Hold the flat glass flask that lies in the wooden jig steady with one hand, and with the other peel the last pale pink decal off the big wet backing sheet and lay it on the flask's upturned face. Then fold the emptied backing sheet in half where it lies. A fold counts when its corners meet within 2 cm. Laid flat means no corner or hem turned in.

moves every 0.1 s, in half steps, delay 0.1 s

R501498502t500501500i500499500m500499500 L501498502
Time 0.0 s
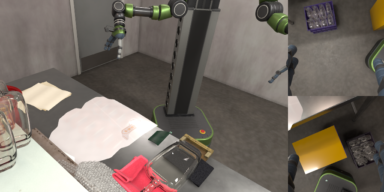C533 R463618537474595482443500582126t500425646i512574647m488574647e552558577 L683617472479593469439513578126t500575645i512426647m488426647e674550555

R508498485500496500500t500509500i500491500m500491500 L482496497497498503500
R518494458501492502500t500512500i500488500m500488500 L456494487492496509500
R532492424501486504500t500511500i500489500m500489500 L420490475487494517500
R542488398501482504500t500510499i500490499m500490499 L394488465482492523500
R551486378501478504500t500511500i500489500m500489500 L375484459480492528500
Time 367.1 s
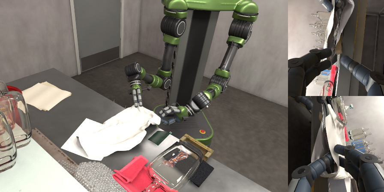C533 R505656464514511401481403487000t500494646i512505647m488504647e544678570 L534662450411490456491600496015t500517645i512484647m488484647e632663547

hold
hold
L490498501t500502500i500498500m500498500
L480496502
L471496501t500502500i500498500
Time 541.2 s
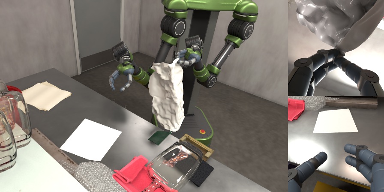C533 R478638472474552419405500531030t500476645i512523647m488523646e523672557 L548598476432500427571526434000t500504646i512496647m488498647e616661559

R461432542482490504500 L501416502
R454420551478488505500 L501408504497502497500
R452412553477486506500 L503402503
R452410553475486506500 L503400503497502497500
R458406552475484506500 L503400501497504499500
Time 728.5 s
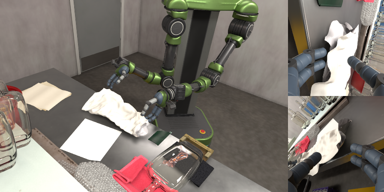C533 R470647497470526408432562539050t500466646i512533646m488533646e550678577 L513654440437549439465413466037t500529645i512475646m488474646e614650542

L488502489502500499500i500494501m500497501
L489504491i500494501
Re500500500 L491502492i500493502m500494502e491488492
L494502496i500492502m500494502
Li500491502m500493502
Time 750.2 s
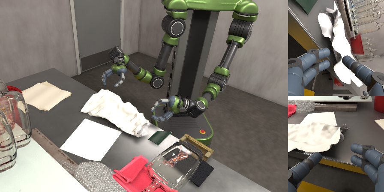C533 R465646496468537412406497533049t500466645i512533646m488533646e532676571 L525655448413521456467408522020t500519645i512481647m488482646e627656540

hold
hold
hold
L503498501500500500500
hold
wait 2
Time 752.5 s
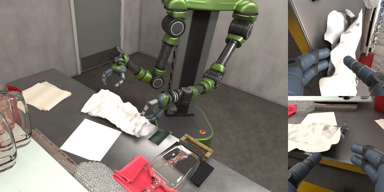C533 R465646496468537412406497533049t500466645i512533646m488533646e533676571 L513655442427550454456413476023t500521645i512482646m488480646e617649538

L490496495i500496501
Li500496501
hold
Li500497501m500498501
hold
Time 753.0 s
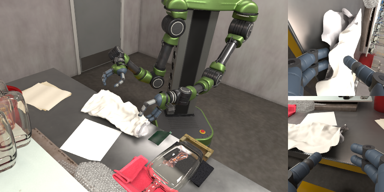C533 R465646496468537413406497533049t500466645i512533646m488533646e532676571 L511655440427550454456413476024t500521645i512480647m488481647e615647537

Lm500498501
L501500502i500497500m500498501
L496498499
L491496497
L487496494i500498500m500498500
L487496494
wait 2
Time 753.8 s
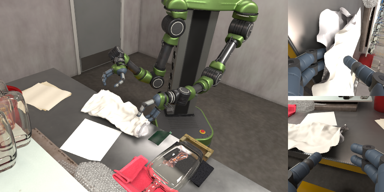C533 R465646496468537413406497533049t500466645i512533646m488533646e532676571 L509654439427550454456413476025t500521645i512479647m488480647e614644535

hold
Li500500501
hold
Li500501500
hold
L503496503i500501499m500500499
Lm500500499
Lm500501500
hold
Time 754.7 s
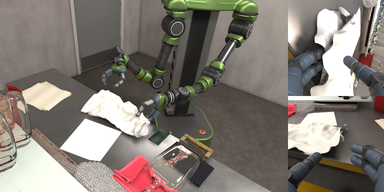C533 R465646496468537413406497533049t500466645i512533646m488533646e532676571 L509654439426550454456413476025t500521645i512480646m488480646e613644535

hold
L502490499505496503500t500507500i500493500m500493500
L501484497511492507500t500515500i500485500m500484500
L503482495513488508500t500517500i500483500m500483500
L502484493514488510500i500488500
L504488492516488510500i500492500
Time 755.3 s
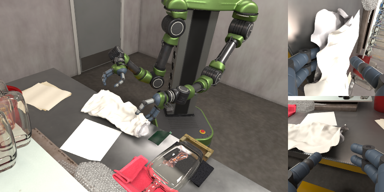C533 R465646496468537413406497533049t500466645i512533646m488533646e532676571 L509653438427550454459413471048t500533645i512469647m488468647e613644535

L504488492516488511500i500493500
L504488492516486511500
L504488492516486511500
L506488492516486510500
L505488490516486510500i500501500
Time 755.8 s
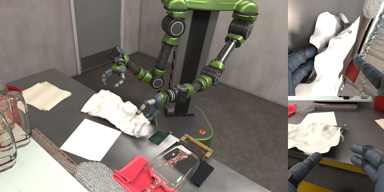C533 R465646496468537413406497533049t500466645i512533646m488533646e532676571 L509651436427550453470415457061t500539645i512460647m488463647e612643535

L507488489516486510500i500502500
L508488491514488510500
Re497500499 L506490494511490509500i500502500e497496499
L506492498509492508500
L510498492508492506500
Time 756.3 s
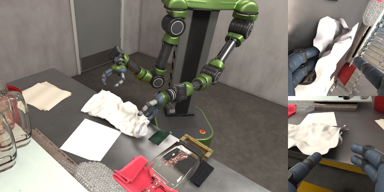C533 R465646496468537413406497533049t500466645i512533646m488533646e533675572 L510649434428550452479418447060t500539645i512461647m488462647e611641535

L508494491506494506500
hold
hold
L503496503
hold
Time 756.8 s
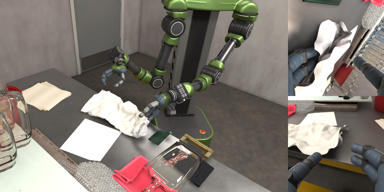C533 R465646496468537413406497533049t500466645i512533646m488533646e532676571 L511649432427549451483419444060t500539645i512462647m488462647e611642534

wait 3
L501496504500500500500
hold
L503498501
L508496498499502498500
L511496494499502496500
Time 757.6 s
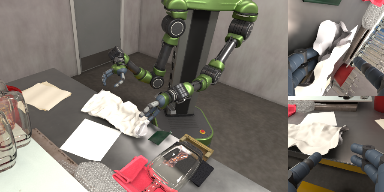C533 R465646496468537413406497533049t500466645i512533646m488533646e532676571 L511649432427549452483419444060t500539645i512462647m488462647e611642534

L515496493498504492500
L515496493498504492500
L515496493498504492500
L515496493499504492500
L515496493499502492500
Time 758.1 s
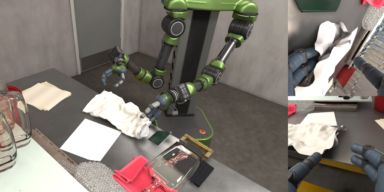C533 R465646496468537413406497533049t500466645i512533646m488533646e532676571 L513649430429551452479419445060t500539645i512462647m488462647e612641533

L513496494500502494500
L510498497
hold
hold
hold
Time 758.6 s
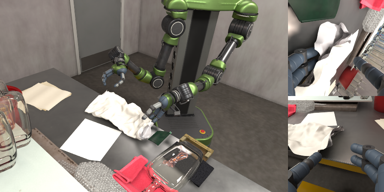C533 R465646496468537413406497533049t500466645i512533646m488533646e532676571 L515649429430554453475420445060t500539645i512462647m488462647e613640532

hold
L499496509497502499500
L497496516495504497500
L495496523494504496500
L494496525494504494500
L494496527494504494500
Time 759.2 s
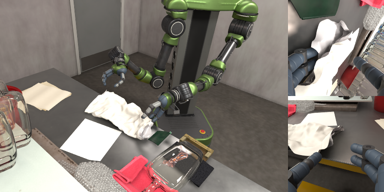C533 R465646496468537413406497533049t500466645i512533646m488533646e532676571 L514649431430554453472420447060t500539645i512462647m488462647e613641533

L492496526494506494500
L494496525494506496500
L493496523494506496500
L497496518
hold
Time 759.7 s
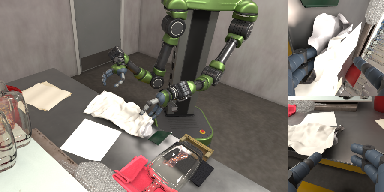C533 R465646496468537413406497533049t500466645i512533646m488533646e532676571 L513649435431555454467419452060t500539645i512462647m488462647e613643535

hold
L501498504
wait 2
L503498510497500497500t500499500i500501500m500501500
L507500515496500495500t500494500i500504500m500504500
L509500520494502494500t500497500i500503500m500503500
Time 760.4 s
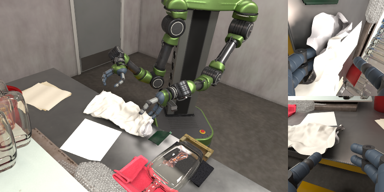C533 R465646496468537413406497533049t500466645i512533646m488533646e532676571 L513649436431555454466419453060t500539645i512462647m488463647e613644536

L509500522494502494500t500496500i500504500m500504500
L508502525492502494500t500489498i500509499m500509499
L508502525491502492500t500497500i500502500m500502500
L508502525491502492500t500501501
L509502522493502492500
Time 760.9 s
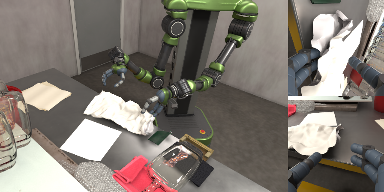C533 R465646496468537413406497533049t500466645i512533646m488533646e532676571 L514650440433556452462418457043t500529644i512469646m488470646e614648539

L509502522494502494500
L509502520494502494500t500501500m500499500
L507510516494502496500
L506516511
L504522505
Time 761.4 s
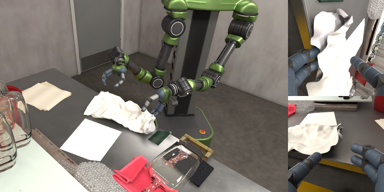C533 R465646496468537413406497533049t500466645i512533646m488533646e532676571 L516651444435557450457418461049t500534646i512467647m488467647e616651542

L505526503
L505528503
L505526503
L503518503
hold
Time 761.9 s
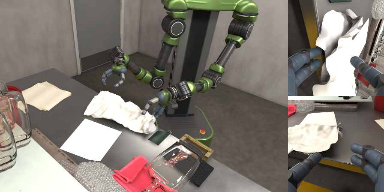C533 R465646496468537413406497533049t500466645i512533646m488533646e532676571 L516656444435557450457418462049t500534646i512467647m488467647e617653543

hold
hold
hold
L508498498500498500500
L513498494500496500500
L518498490500494500500
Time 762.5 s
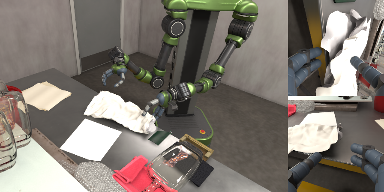C533 R465646496468537413406497533049t500466645i512533646m488533646e532676571 L517658444435557449457418462049t500534646i512467647m488467647e617653543

L519498487500494500500
L519498487500494500500
L519498487500494500500
L519500487500494500500
L518500490498494501500
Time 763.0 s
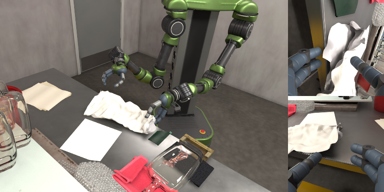C533 R465646496468537413406497533049t500466645i512533646m488533646e532676571 L520658441438557447459418460049t500534646i512467647m488467647e618653543

L515500493
L508498498
hold
hold
L496496506499502496500
L488494508496506493500
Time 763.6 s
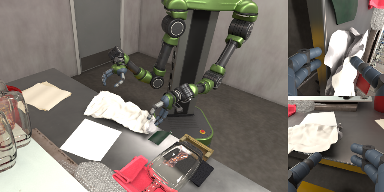C533 R465646496468537413406497533049t500466645i512533646m488533646e532676571 L522658440439557445460418460049t500534646i512467647m488467647e619654543

L481494513495508491500
L479492513492508490500
L485484511
L492478507
L499472503
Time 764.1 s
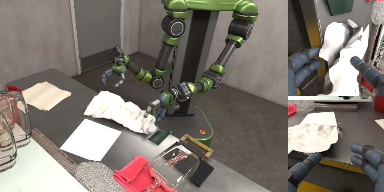C533 R465646496468537413406497533049t500466645i512533646m488533646e532676571 L519657442440559446453419464050t500534646i512466647m488467647e617653542

L501470502
L504476505i500502500
L508486512
L510494518i500501500
L511498520
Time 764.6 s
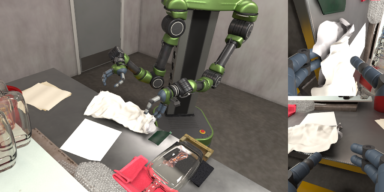C533 R465647496468537413406497533049t500466645i512533646m488533646e532676571 L519653442440559446453419465050t500534646i512467647m488467647e617652542

L509508514
L507518508
L503528503
L502528499
L501520496
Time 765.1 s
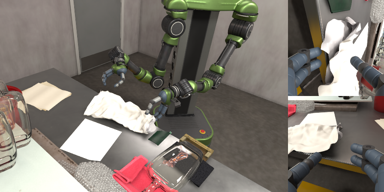C533 R465646496468537413406497533049t500466645i512533646m488533646e532676571 L520656444440559446453419465050t500534646i512467647m488467647e618655544

L499510490
L498504486
L498500486
L497500490
hold
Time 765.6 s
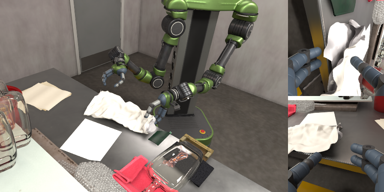C533 R465646496468537413406497533049t500466645i512533646m488533646e532676571 L520658442440559446453419465050t500534646i512467647m488467647e618653543

L500496500
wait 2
L501492502497500497500
L499486503494498494500
L497480503491496490500
L495478504489496491500
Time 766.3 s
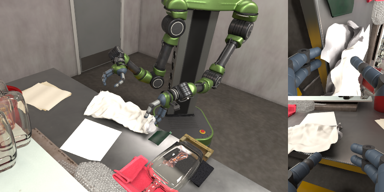C533 R465646496468537413406497533049t500466645i512533646m488533646e532676571 L519658441441559445452419465050t500534646i512467647m488467647e617653542

L496476499
L494478496495498497500
L493482492
L493488492i500505499
L494490489i500508499
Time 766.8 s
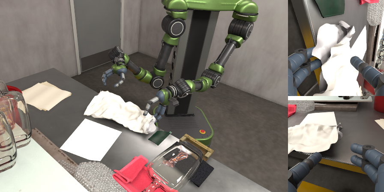C533 R465646496468537413406497533049t500466645i512533646m488533646e532676571 L518654441444559441449420468053t500534646i512461647m488467647e616651542

L494492487i500511499
Li500514499
Li500518499
Li500521499
Li500523499
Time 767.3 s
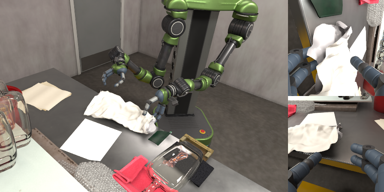C533 R465646496468537412406497533049t500466645i512533646m488533646e532676571 L517653440445560442449421467055t500534646i512456646m488467647e614650541

Li500525499
Li500527498
L499496498i500529498
L503498501i500530497
L504498507i500531496
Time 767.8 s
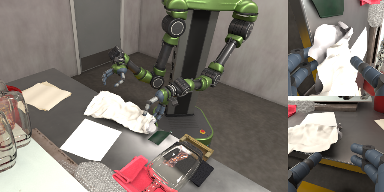C533 R465646496468537412406497533049t500466645i512533646m488533646e532676571 L518654440446561442449421465054t500534646i512457646m488467647e614650541

L508498512i500531495
L506492513i500531495
L503486510i500529494
L500482506i500517496
R501498504 L500488506i500488502
